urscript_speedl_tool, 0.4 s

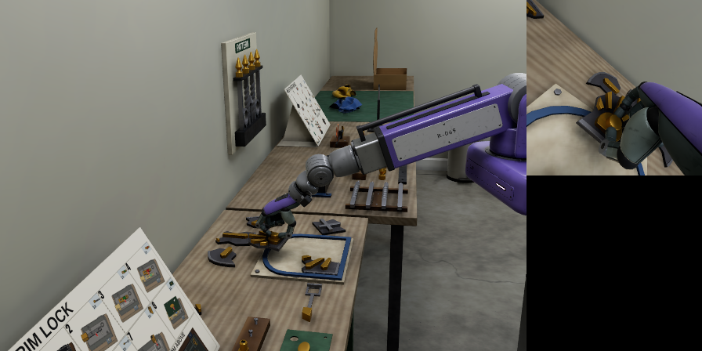R 8 656 1426, -4 100 3, -96 -4 28, 2, tips 19 32 105, 18 65 105, 7 33 70, -8 29 64, -17 31 56. Base. Camera 716, -1 32 95, 100 4 0

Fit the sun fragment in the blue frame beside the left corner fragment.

speedl(in_tool([-0.001, 0.002, 0.001, 0.00, 0.00, 0.00]), a=5)
rq_move(255)
set_thumb([0.000, 0.000, 0.000])
set_index([0.000, 0.000, 0.000])
set_middle([0.000, 0.000, 0.000])
set_ring([0.000, 0.000, 0.000])
set_little([0.000, 0.000, 0.000])
set_base([-0.081, 0.013, 0.000])
